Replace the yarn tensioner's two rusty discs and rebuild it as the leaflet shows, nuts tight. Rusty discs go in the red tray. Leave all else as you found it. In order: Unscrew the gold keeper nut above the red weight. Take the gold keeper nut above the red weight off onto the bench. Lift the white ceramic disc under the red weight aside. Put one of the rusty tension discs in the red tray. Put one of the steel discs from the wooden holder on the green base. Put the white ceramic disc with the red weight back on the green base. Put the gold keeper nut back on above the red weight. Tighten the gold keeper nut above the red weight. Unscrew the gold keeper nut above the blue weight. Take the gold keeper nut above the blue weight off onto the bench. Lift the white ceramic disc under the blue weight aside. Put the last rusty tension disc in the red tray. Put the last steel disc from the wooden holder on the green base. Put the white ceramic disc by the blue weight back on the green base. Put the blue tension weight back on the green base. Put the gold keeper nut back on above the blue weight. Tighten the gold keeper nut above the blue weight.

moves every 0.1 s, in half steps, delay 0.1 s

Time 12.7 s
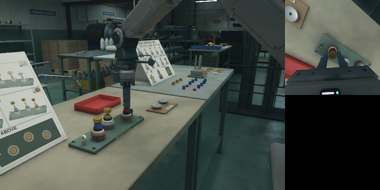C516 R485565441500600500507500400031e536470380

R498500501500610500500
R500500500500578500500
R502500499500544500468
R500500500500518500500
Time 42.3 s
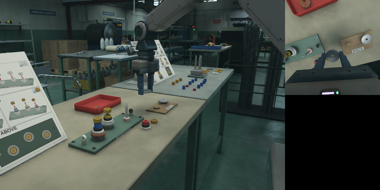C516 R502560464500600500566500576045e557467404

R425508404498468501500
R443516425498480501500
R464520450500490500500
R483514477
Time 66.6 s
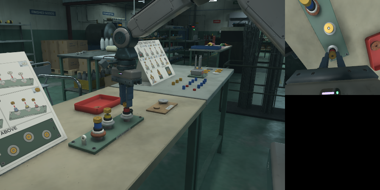C516 R484565441499600500439499579023e556468405

R503502501498616496500e481498478
R503502501499616498500
R503502501499614498500
R503502501498614496500
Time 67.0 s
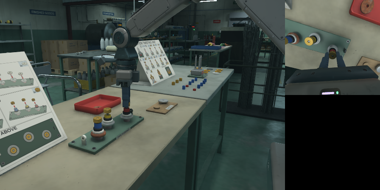C516 R484565441499600500520500598023e552467400

R503502501498616496500
R503502501499616498500
R503502501499616498500
R503502501499616498500
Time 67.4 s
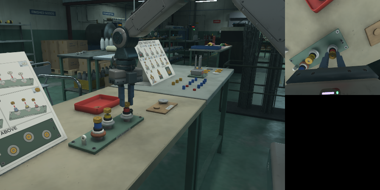C516 R484565441499600500587501550023e547467394

R503502501501616497500
R503502501501616497500
R503502501499616498500
R503502501499614498500
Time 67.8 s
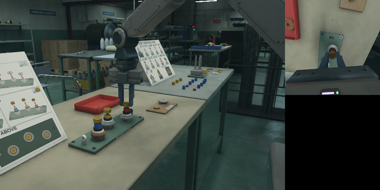C516 R484565441499600500594501467023e543467388

R503502501501614497500e480508481
R503502501500616496500
R503502501499616498500
R501502502499616498500
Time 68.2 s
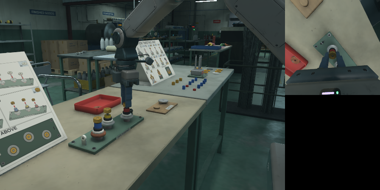C516 R484565441499600500537500407023e539468384

R501502502499616498500
R502502504499614498500
R502502504499608498500
R502502504499580498500
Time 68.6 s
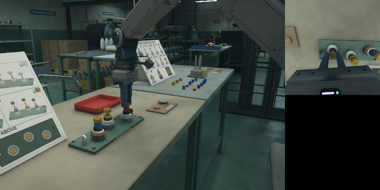C516 R484565441499600500455500411023e534470378

R502502504501546497510
R502502504502520499508
R500500500500504500500
hold
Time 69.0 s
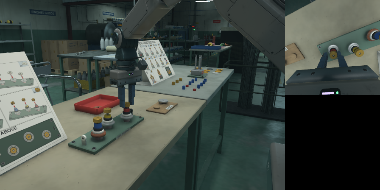C516 R485565442500600501430500429031e532472376

R499500498
hold
hold
R499500498
hold
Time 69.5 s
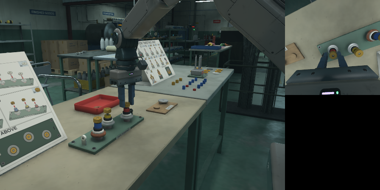C516 R485565441500600500431500428031e532472376

hold
hold
R501500502500454500500
R503500501500406500500
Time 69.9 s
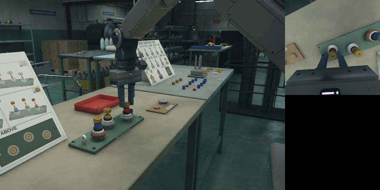C516 R484565441500600500433500426031e532472376

R503500501498386501500
R500500500498384501500
R498500501501384502500
R500498500501386502500
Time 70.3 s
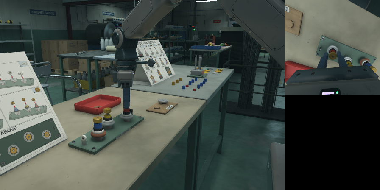C516 R485566441500600500510500401031e536470380

R502498499498386501500
R500500500498384501500
R500500500500384500500
R500500500500384500500
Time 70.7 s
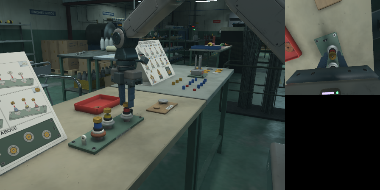C516 R485565441500600500582500442031e541468386

R500500500498386501500
R501500502498386501500
R500498500501384502500
R499500498501384502500
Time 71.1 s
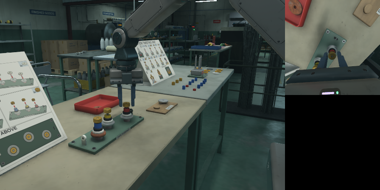C516 R485565442500600500597500523031e545467391

R502500499498386501500
R501500502498386501500
R500500500500384500500
R499500498500384500500
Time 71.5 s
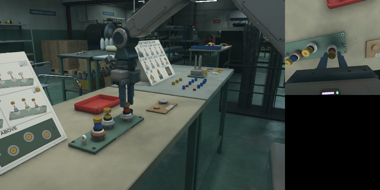C516 R485565442500600500546500589031e549467396

R499500498500384500500e523504531
R501500502501386502500
R501500502499386503500
R499500498498384501500
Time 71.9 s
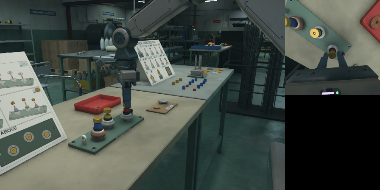C516 R485565441500600500474500596031e553468403

R500500500500384500500
R500500500500386500500
R502500499501386502500
R500500500499384503500
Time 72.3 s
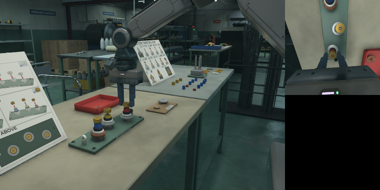C516 R485565441501600500406500534031e557470408

R500500500498384501500
R500500500500386500500
R500500500501386502500
R500498500499390503500
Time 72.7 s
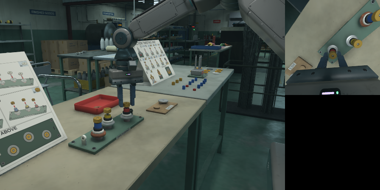C516 R485566441500600500413500452031e561473414

R500500500498420501500
R500500500500456500468
R499500498500482500500
hold
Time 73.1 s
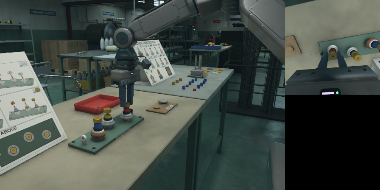C516 R485565441500600500447500415024e564476418

R503500501500500500500
hold
hold
R503500501500548500500
R503500501501596497500
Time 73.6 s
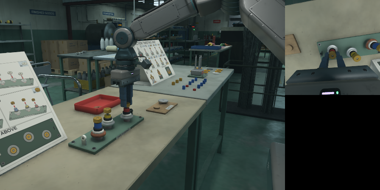C516 R485565441500600500445500417023e564476418

R503500501501616497500
R503500501499616498500
R503500501501616497500
R503502501501616497500e482490475
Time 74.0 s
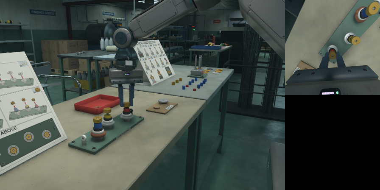C516 R484565441499600500403499474023e560472413

R503502501501616497500
R503502501501616497500
R503502501498616496500
R503502501498616496500
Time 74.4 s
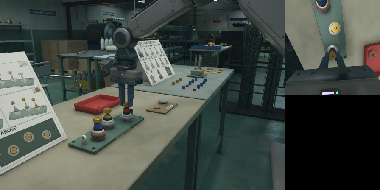C516 R484565441499600500423499564023e557469407

R503502501500616496500
R503502501501616497500
R503502501499616498500
R503502501499616498500
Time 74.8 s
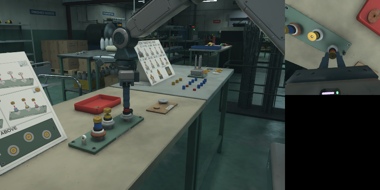C516 R484565441499600500487500599023e553468401

R503502501499616498500
R503502501499616498500
R503502501499616498500
R503502501499616498500
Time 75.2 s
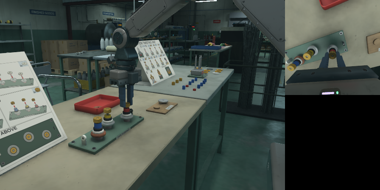C516 R484565441499600500574500567023e548467395

R503502501499616498500
R503502501499616498500
R503502501499616498500
R503502501499616498500e483504482
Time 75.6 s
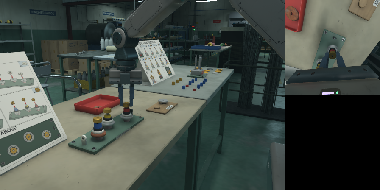C516 R484565441499600500599501488023e544467390

R503502501499614498500
R503502501499614498500
R503502501499616498500
R503502503499616498500
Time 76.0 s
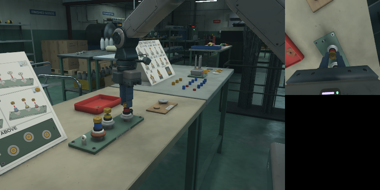C516 R484565441499600500557501418023e540468385

R503502503498616496500
R503502503498614496500
R502502504499604498500
R502502504501590497500
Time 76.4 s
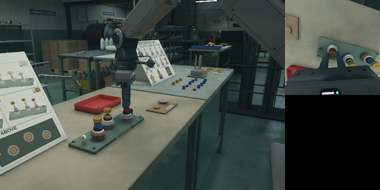C516 R484565441499600500477500403023e535470380

R502502504501572497500
R502502504502554499500
R502502504500534500500
R502502504500520500500
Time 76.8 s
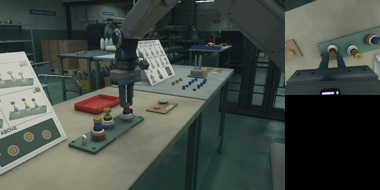C516 R485565441500600500435500424024e532472376

hold
R502502504502506499500
hold
hold
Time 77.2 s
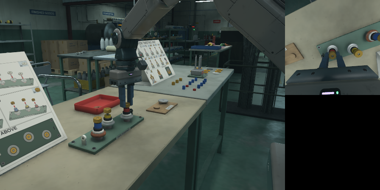C516 R484565441500600500431500428023e532472376

R500500500500500500500
hold
hold
R501500502
R501500502500500500512
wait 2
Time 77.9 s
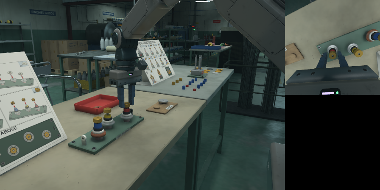C516 R485565441500600500430500428035e532472375

hold
R499500498
R499490498
R499476498
R489458481500494500500
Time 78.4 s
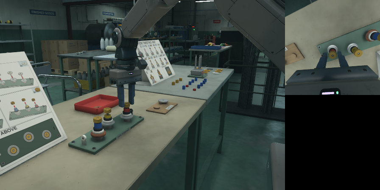C516 R484565441500600500430500428035e532472375

R475448454500486500500
R460456422500480500500
R446476397500476500500
R439498385500474500500
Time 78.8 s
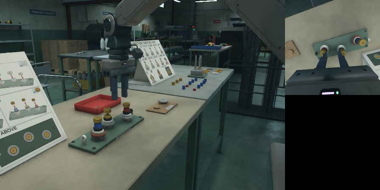C516 R478555429500600500439500421035e534467369

R439510387500476500500
R456522413499482498500
R471530445500490500500
R487524475500496500500e488512483
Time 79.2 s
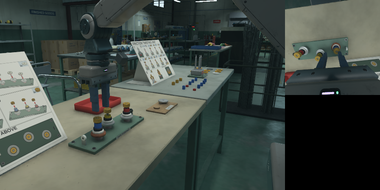C516 R468557409500600500451500413035e533467359

R497510493e493506490
Re497502497
hold
R500502500
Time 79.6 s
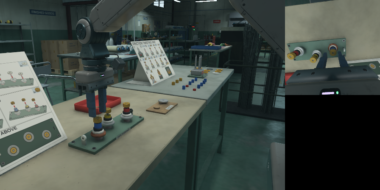C516 R466560406500600500453500412035e531469357

R499514498
R499532498
R499530498
R499514498
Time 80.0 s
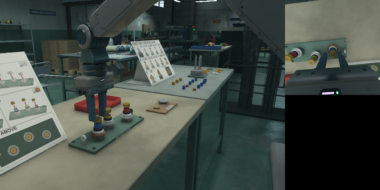C516 R466563406500600500453500412035e530470357

R500502500
R500500500498500501465
hold
hold
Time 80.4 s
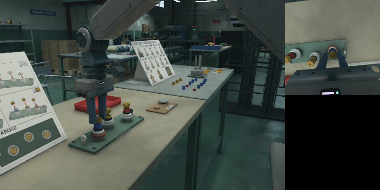C516 R466565406500600500453500412024e529471357

hold
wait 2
R500498500501452502500
R500498500501404502500
R500500500500384500500
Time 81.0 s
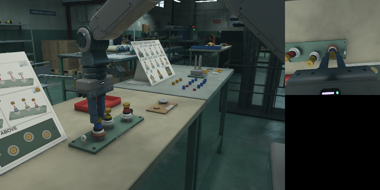C516 R466565406500600500464500407024e530470358

R500500500500384500500
R500500500498384501500
R500500500498386501500
R500498500498386501500
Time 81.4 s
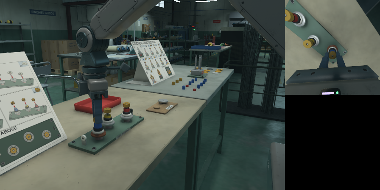C516 R466565406500600500547500412024e532468364

R500498500498384501500
R500498500498384501500
R502498499498384501500
R502498499498384501500
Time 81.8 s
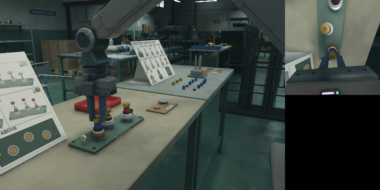C516 R466565406500600501597500477024e535467370

R502498499498386501500
R502498499498386501500
R502498499498384501500
R502498499498384501500
